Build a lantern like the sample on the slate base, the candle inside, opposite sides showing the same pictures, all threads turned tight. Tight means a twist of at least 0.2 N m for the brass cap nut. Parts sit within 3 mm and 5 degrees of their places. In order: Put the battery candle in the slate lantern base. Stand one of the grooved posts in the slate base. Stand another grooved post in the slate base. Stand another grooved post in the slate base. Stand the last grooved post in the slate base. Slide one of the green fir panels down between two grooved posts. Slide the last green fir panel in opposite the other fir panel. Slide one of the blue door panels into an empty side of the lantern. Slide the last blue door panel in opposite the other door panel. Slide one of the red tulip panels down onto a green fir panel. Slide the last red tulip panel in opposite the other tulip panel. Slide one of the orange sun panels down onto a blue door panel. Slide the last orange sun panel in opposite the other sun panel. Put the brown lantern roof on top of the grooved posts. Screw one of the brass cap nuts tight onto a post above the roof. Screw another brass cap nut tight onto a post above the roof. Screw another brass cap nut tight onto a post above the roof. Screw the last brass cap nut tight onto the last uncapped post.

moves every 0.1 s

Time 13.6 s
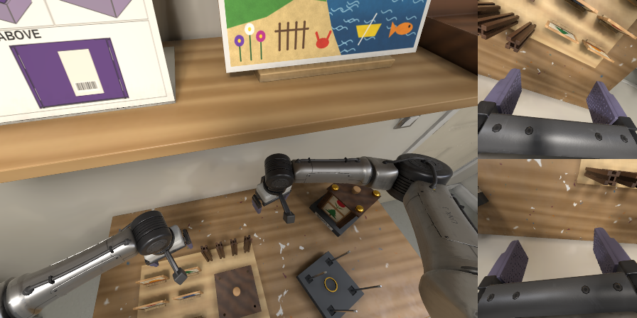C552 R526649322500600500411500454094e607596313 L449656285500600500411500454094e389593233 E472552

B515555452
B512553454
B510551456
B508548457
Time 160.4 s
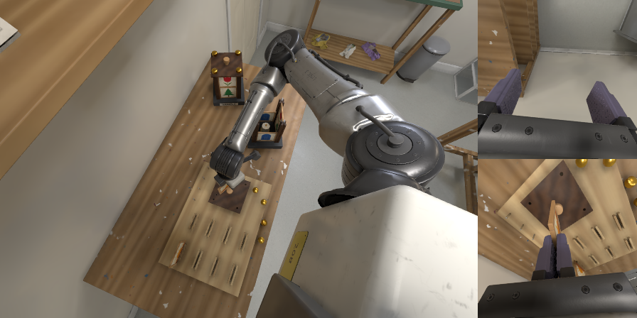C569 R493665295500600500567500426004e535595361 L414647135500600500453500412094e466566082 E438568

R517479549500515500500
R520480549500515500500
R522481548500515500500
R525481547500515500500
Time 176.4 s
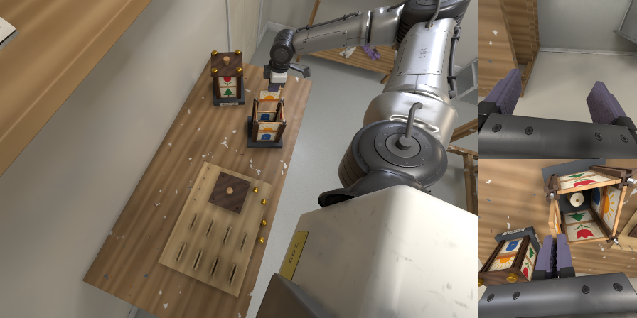C569 R536651384499600499499499400004e603567354 L414647135500600500453500412094e466565082 E438568

hold
hold
R500516500
R500532500
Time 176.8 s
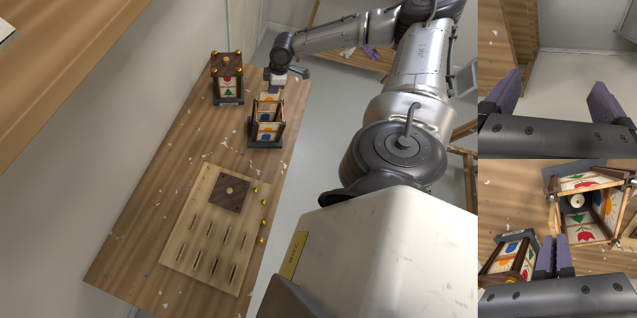C569 R536655384499600499499499400004e602568355 L414647135500600500453500412094e466565082 E438568

R500539500
R500537500
R500528500
R499517500
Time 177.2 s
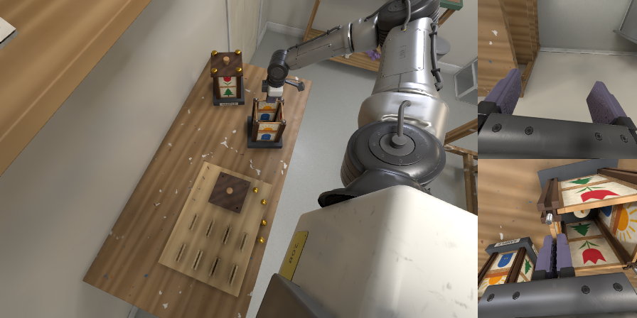C569 R536668384499600499499499400005e595571358 L414647135500600500453500412094e466565082 E438568

R499507500
hold
hold
R499505499500500500514
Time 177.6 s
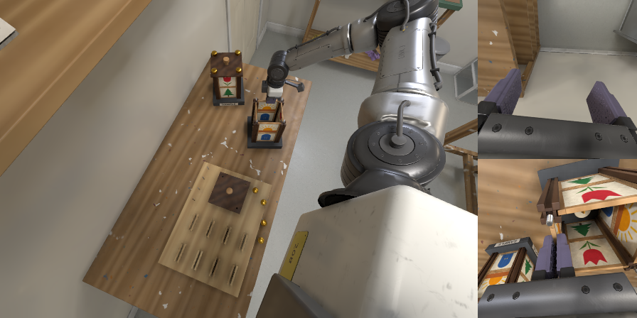C569 R536669384499600499499499400004e595571358 L414647135500600500453500412094e466565082 E438568

hold
hold
hold
hold
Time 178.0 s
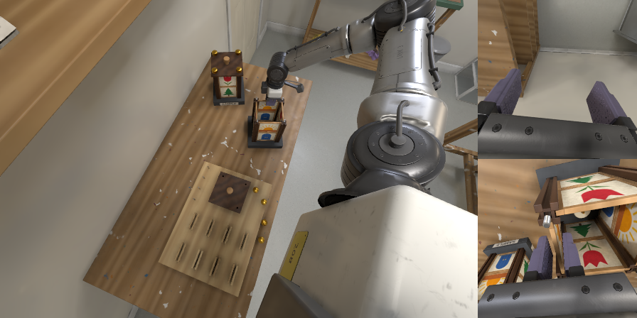C569 R535670383498600499499499400018e594572359 L414646135500600500453500412094e466565082 E438568

hold
hold
hold
R499485498500501500530
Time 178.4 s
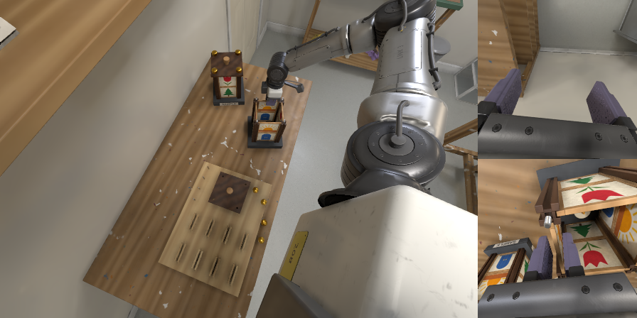C569 R536670383499600499499499400018e594571359 L414646135500600500453500412094e466565082 E438568

R497469493500502500500
R492461482500504500500
R485464470500505499500
R479474458500504499500
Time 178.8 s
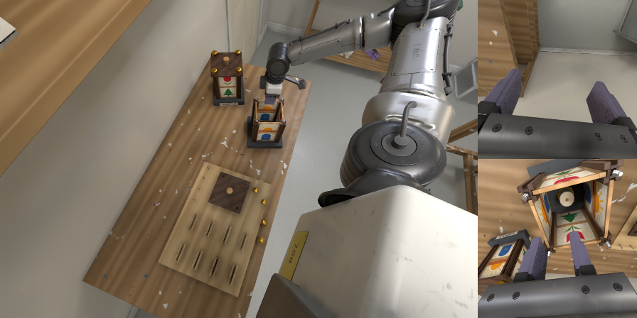C569 R532656377499600500494500400035e600568356 L414647135500600500453500412094e466565082 E438568

R475485451500504500500
R474496448500505500500
R474503447500505500500
R474508447500505500500
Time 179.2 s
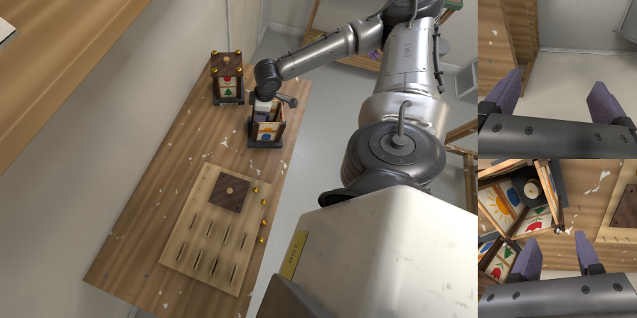C569 R521653353499600501486500401048e595570358 L414647135500600500453500412094e466565082 E438568

R475512448499505500500e464512515
R475516449499504500500e457514514
R475517450500504500500e452516513
R476521449500505500500e447522510
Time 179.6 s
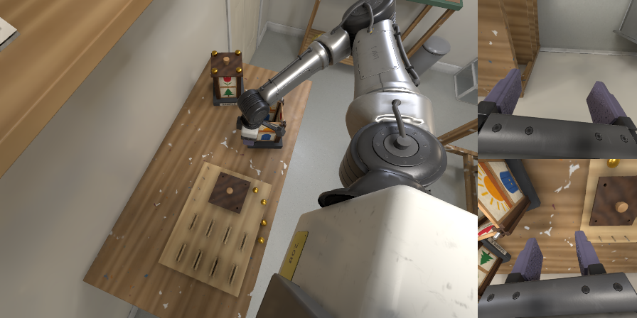C569 R511659335500600500481500402048e578576364 L414647135500600500453500412094e465565082 E438568

R476523450500505500500e445524507
R477525452499505500500e444527502
R477526453499505500500
R478529454500505500500
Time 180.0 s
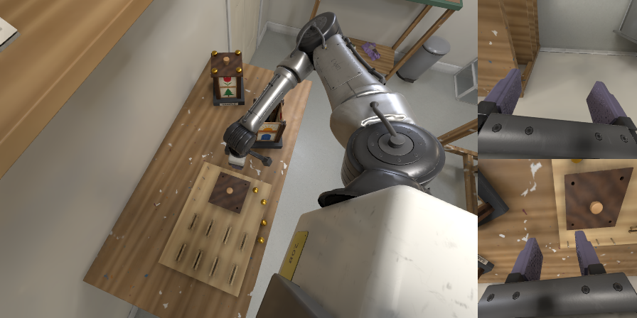C569 R500671312500600500473500404048e555587365 L414647135500600500453500412094e465565083 E438568

R478532455500505500500
R480535459500505500500
R481538463500504500500
R487536473500503500500e471530480
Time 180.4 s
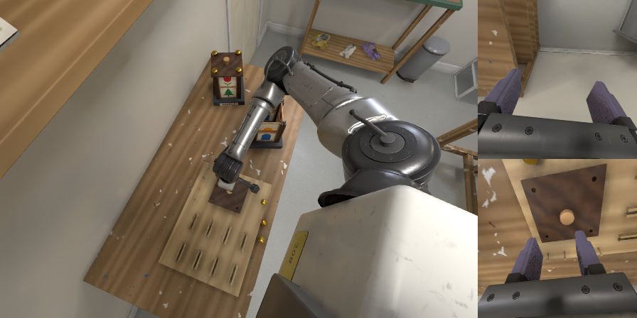C569 R492686295500600500467501406048e536604358 L414647135500600500453500412094e465565083 E438568

R492530483500503500500e482521485
R497518494
R499507498
hold
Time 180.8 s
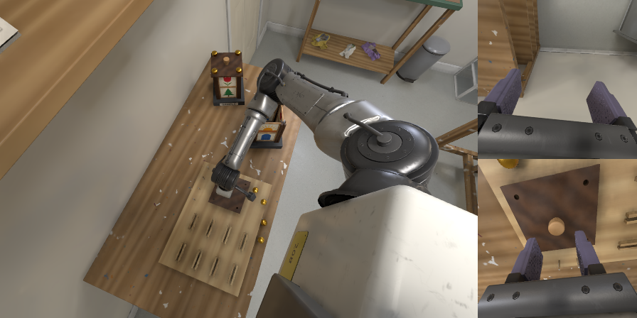C569 R491692293500600501465501406048e531610354 L414647135500600500453500412094e465565083 E438568

hold
R501511501
R501522501
R501529501
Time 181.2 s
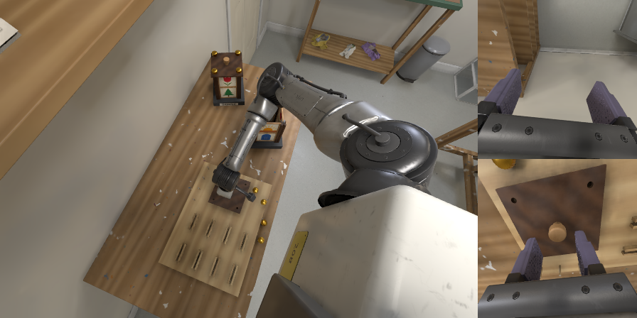C569 R491698293500600501465501406048e531612352 L414647135500600500453500412094e465565083 E438568

R500528500
R500523500
R500517500
R499509500
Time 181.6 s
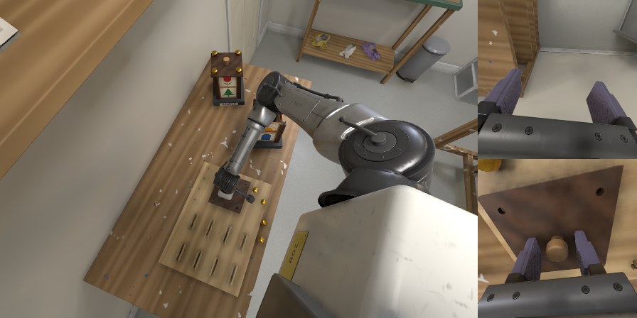C569 R491707293500600501465501406048e531617349 L414647135500600500453500412094e465565083 E438568

hold
hold
R501499500499500500460
R500499500499500500460
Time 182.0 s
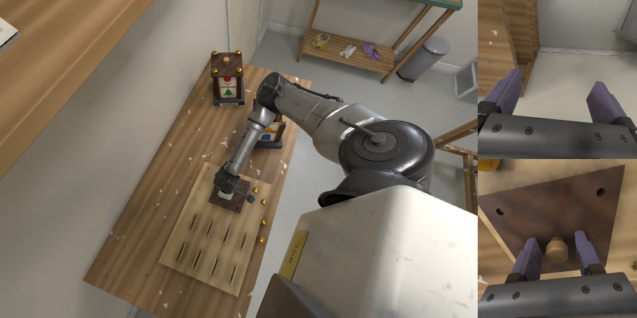C569 R491707293500600500465500406048e531617349 L414647135500600500453500412094e465565083 E438568

R500500501500500500460e497497501
R500500500
hold
R500500500500500500460
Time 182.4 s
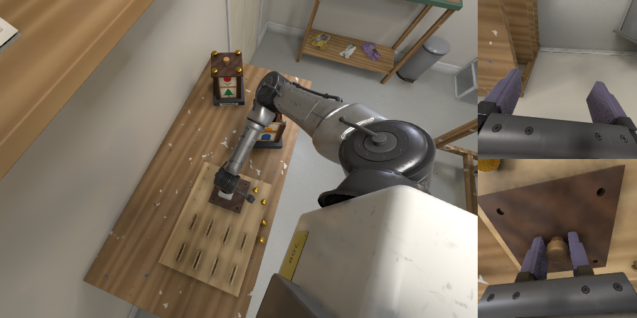C569 R491707293500600500465500406028e530616349 L414647135500600500453500412094e465565083 E438568

hold
hold
R500500500
hold
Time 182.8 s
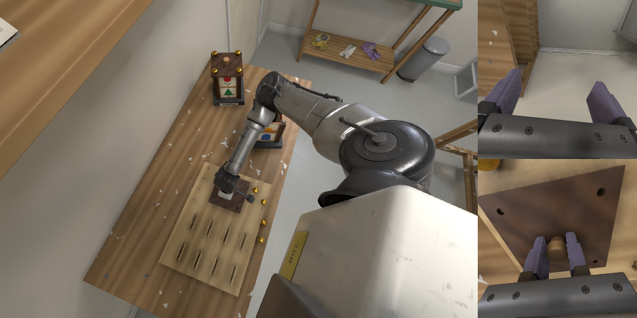C569 R491707293500600500465500406027e530616349 L414647135500600500453500412094e465565083 E438568

hold
R501488501500499500500
R502475503
R505462512500498500500
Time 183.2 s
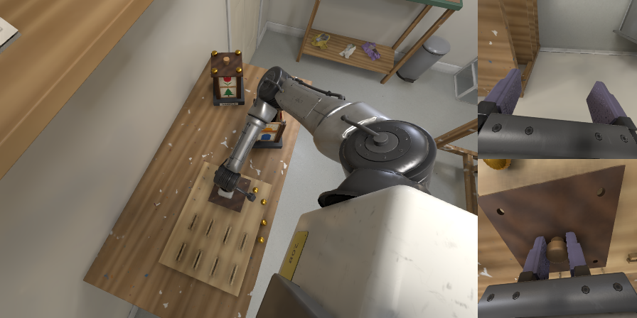C569 R492701294500600500466500406027e531614351 L414647135500600500453500412094e465565083 E438568

R510456520500496500500
R514454526500495500500e524463524
R516456529500495500500e528461522
R517457531500495500500
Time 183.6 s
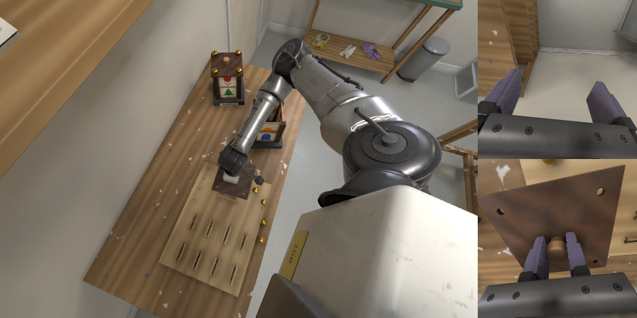C569 R497684303500600500472500404027e541600360 L414647135500600500453500412094e466565082 E438568

R519459533500496500500
R519461535500496499500
R520462537500495499500
R520465538500495500500
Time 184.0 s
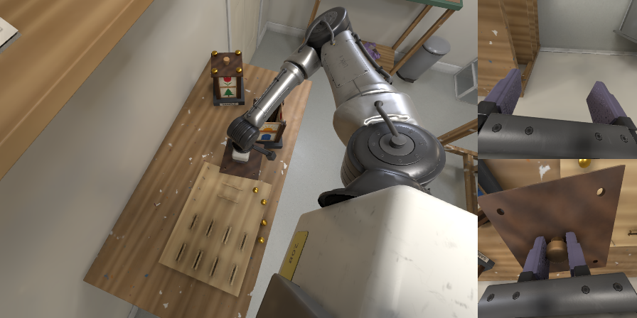C569 R506665319500600500480500402027e560585366 L414647135500600500453500412094e466565083 E438568

R522467539500496500500
R522469540500496500500
R523471542500495500500
R524476544501495500500
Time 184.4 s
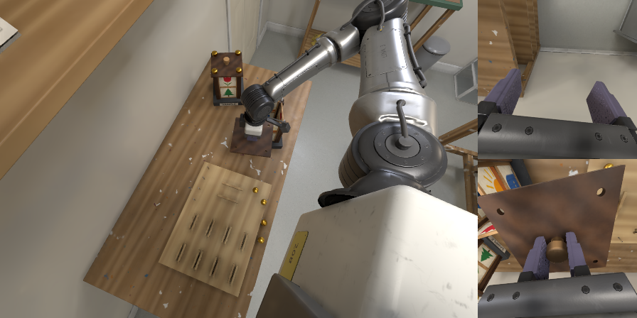C569 R514654334500600499485499401027e583574363 L414647135500600500453500412094e465565083 E438568

R524481545501495500500
R526487547500495500500
R526494548500495500500
R526504548501496500500
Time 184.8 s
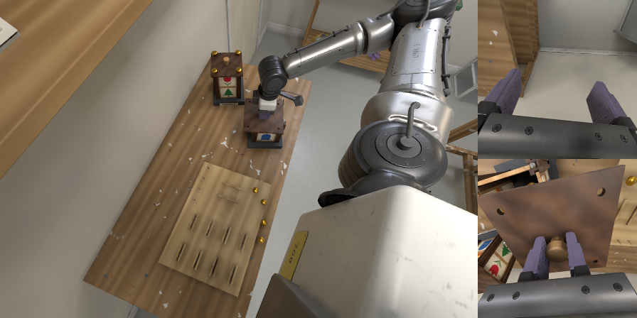C569 R526649356500600500493500400027e599569356 L414647135500600500453500412094e465565083 E438568

R524513545501496500500e514499492
R520518536500496499500e506501496
R514517525500497499500e501502498
R506510513501498500500
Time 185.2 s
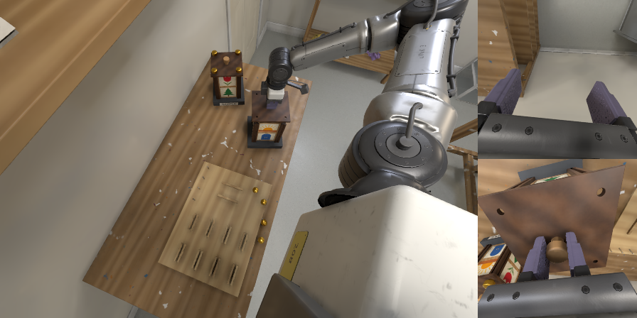C569 R533655369500600500497500400027e603568354 L414646135500600500453500412094e466565082 E438568

R502504505
hold
R500500499
hold
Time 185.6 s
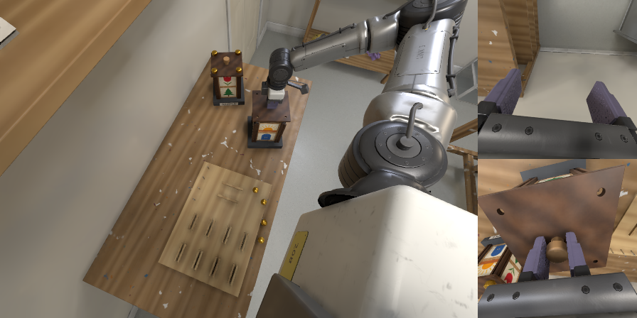C569 R534655370500600500498500400027e603568354 L414646135500600500453500412094e466565082 E438568

R500503500
R500505500
R500506500
R501506500
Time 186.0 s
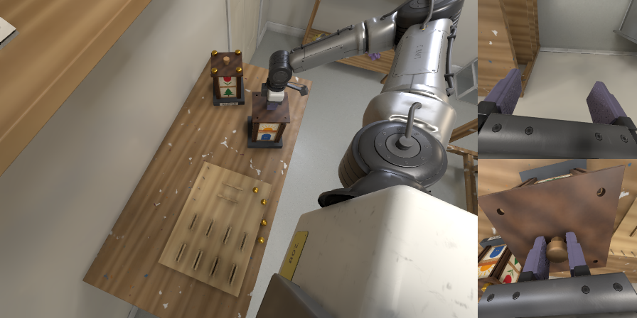C569 R534657370500600500498500400027e602568355 L414646135500600500453500412094e466565082 E438568

R500506500
R500506500
R500506500
R500506500
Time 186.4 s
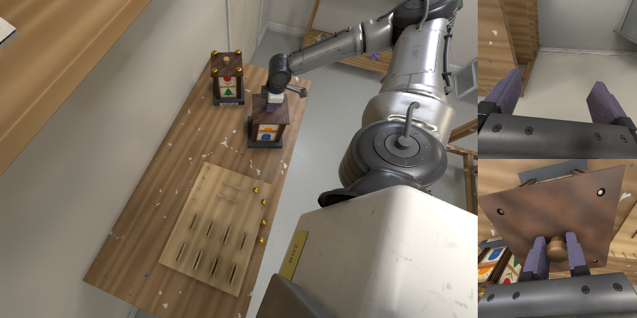C569 R534660370500600500498500400027e601569355 L414646135500600500453500412094e466565082 E438568

hold
hold
hold
R500501500
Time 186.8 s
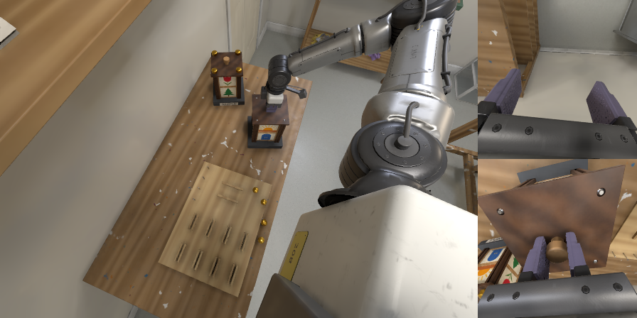C569 R534661370500600500498500400027e600569356 L414646135500600500453500412094e466565082 E438568

hold
R500503500
R501504500
R501505500
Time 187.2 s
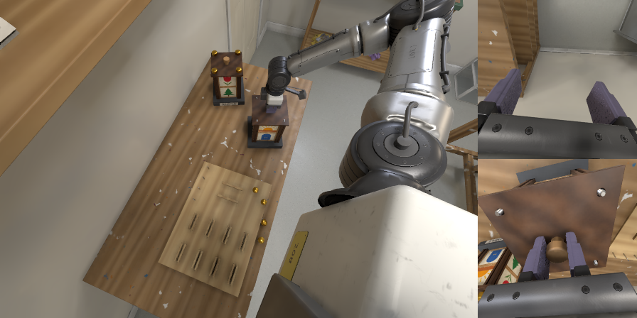C569 R534662369500600500498500400027e600569356 L414646135500600500453500412094e466565082 E438568

R500504500
hold
R500501501
hold
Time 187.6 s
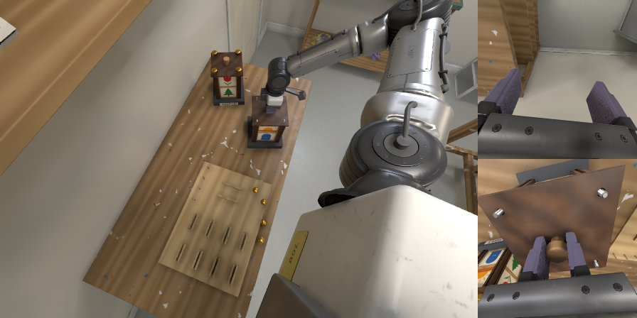C569 R534663370500600500498500400027e599570356 L414647135500600500453500412094e466565082 E438568

hold
R500501500500500500517
hold
hold
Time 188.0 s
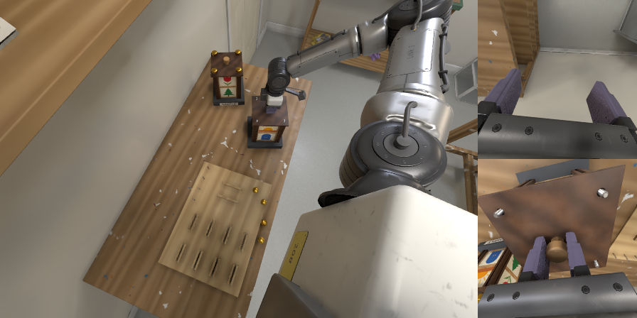C569 R534663370500600500498500400027e599570356 L414647135500600500453500412094e466565082 E438568

hold
hold
hold
hold
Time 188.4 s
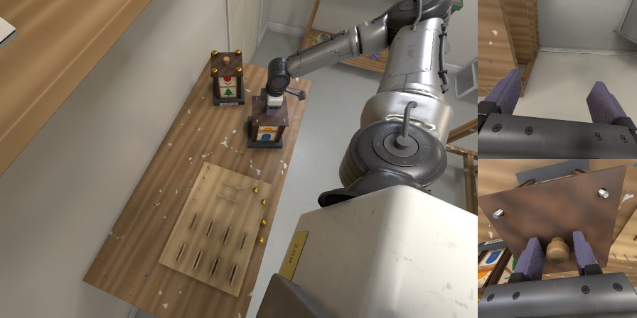C569 R534664370500600500498500400044e599570356 L414646135500600500453500412094e466565082 E438568

hold
hold
hold
R500488499500497500500
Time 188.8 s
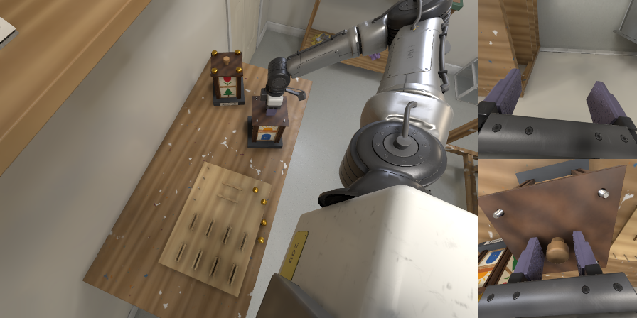C569 R534663370500600500498500400044e599570356 L414646135500600500453500412094e466565082 E438568

R499476496500493500500
R498472489500489500500
R496477480500486500500
R494486469500484500500
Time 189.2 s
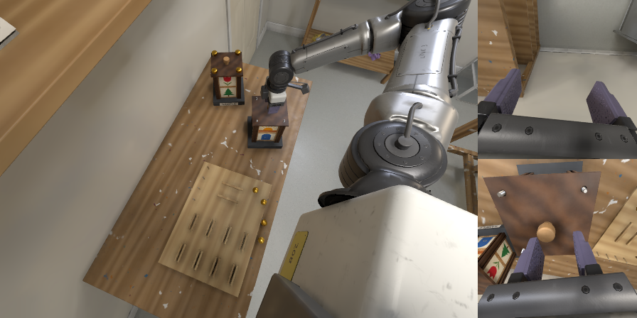C569 R533654365500600500512500401044e603568354 L414647135500600500453500412094e466565082 E438568

R493496461500482500500
R492506457499481500500
R492512457499481500500
R492516457500481500500
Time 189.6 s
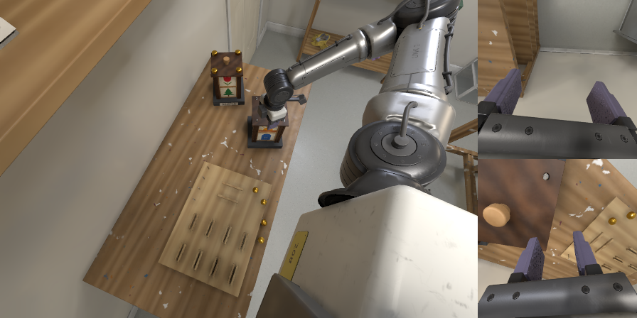C569 R530655348500600500538500407044e601568355 L414647135500600500453500412094e466565082 E438568

R493518459500481500500
R493520460500480500500
R492522461500480500500e469514514
R493524461499481500500e463517512
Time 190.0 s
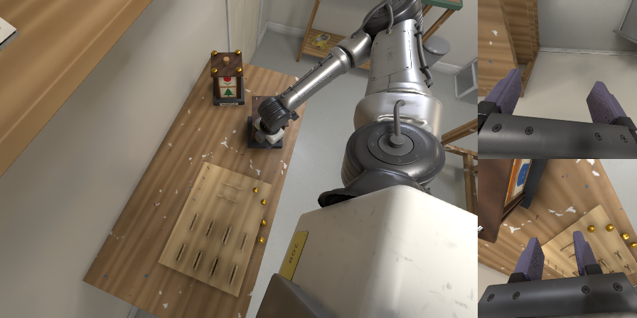C569 R526664330500600501565500424044e590574360 L414647135500600500453500412094e466565082 E438568

R492524462499481500500e459519511
R494526464500481500500e459522509
R494527464500481500500
R494528465500481500500
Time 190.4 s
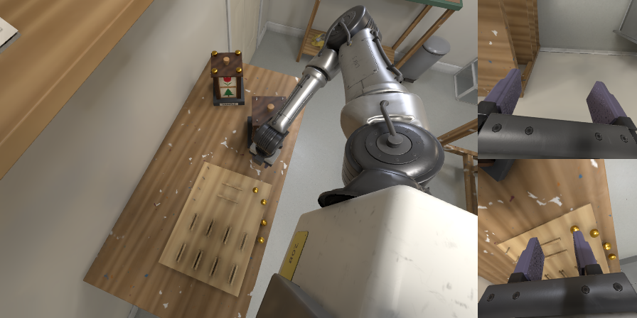C569 R523676314500600500583500444044e573583364 L414647135500600500453500412094e465565083 E438568

R494529466500481500500
R494530468500481500500
R494532469500481500500
R495535472500480500500
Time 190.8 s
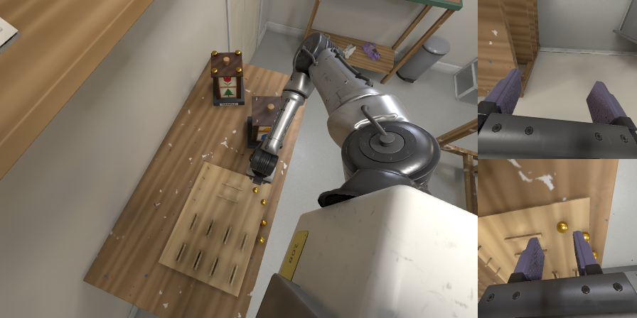C569 R521687303500600500594500466044e556597362 L414647135500600500453500412094e465565083 E438568

R495536476500481500500
R497532484500484500500
R499525490500488500500e491520490
R500514496e501512495
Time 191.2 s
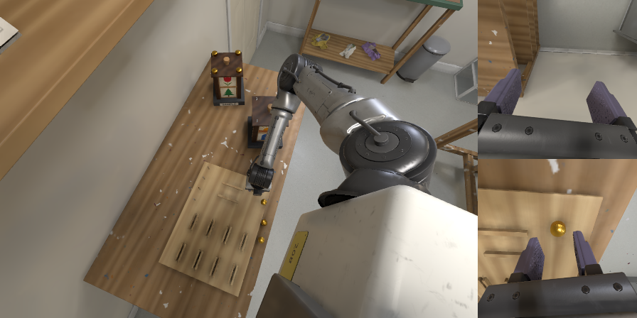C569 R520701295500600500600500490044e546608357 L414647135500600500453500412094e465565083 E438568

R500505499500498500500
R499500501
hold
R500502500
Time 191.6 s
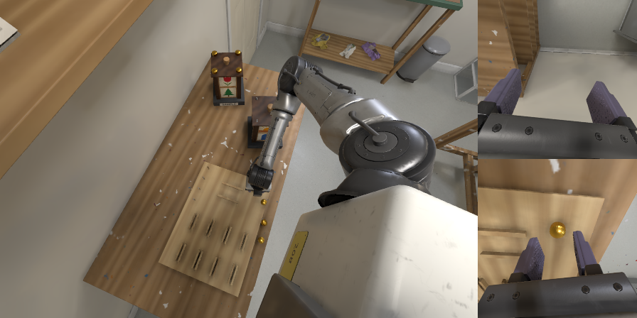C569 R520701295500600500600500491044e546609357 L414647135500600500453500412094e465565083 E438568

R500514500
R499526500
R500528499
R500521499
